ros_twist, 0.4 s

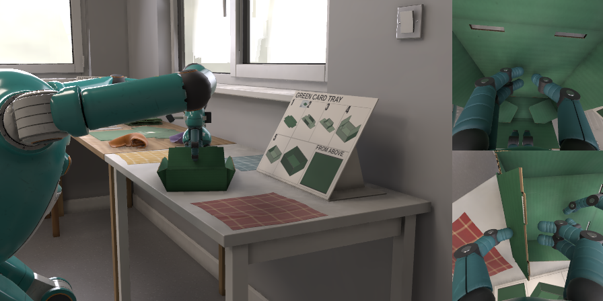R 523 12 90, -1 0 -100, 32 95 0, 37, tips 0 -32 134, 12 22 130, -12 22 130. L 562 110 25, -14 -45 -89, 95 -30 0, 12, tips 0 15 145, 12 -14 146, -12 -14 147. Base. Camera 65 -1405 365, 36 92 -17, 93 -36 -1

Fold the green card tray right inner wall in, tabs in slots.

right_twist: {linear: {x: -0.026, y: -0.068, z: 0.001}, angular: {x: 0.00, y: 0.00, z: 0.00}}
right_gripper: {position: 0.030}
right_thumb: {thumb_x: 0.000, thumb_y: 0.014, thumb_z: -0.009}
right_index: {index_x: 0.000, index_y: 0.000, index_z: 0.000}
right_middle: {middle_x: 0.000, middle_y: 0.000, middle_z: 0.000}
left_twist: {linear: {x: 0.000, y: 0.000, z: 0.000}, angular: {x: 0.00, y: 0.00, z: 0.00}}
left_gripper: {position: 0.016}
left_thumb: {thumb_x: 0.000, thumb_y: 0.000, thumb_z: 0.000}
left_index: {index_x: 0.000, index_y: -0.001, index_z: 0.003}
left_middle: {middle_x: 0.000, middle_y: 0.000, middle_z: 0.000}
cmd_vel: {linear: {x: 0.000, y: 0.000}, angular: {z: 0.000}}
